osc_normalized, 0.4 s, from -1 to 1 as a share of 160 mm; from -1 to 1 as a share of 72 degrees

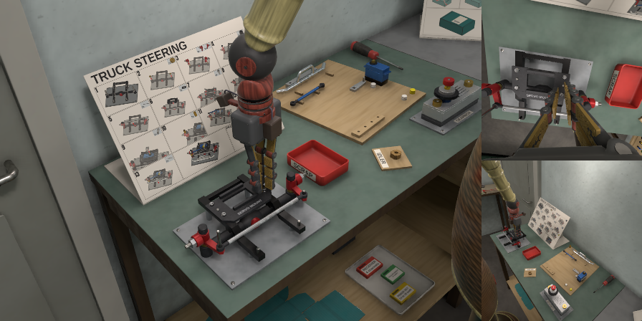R 459 342 960, 0 0 -100, 28 -96 0, 13. Base. Camera -200 773 1621, 68 -40 -61, -55 -83 -7

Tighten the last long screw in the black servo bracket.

[-0.007, -0.027, 0.001, -0.002, 0.001, -0.552, 0.89, 0.000, 0.000, 0.000]
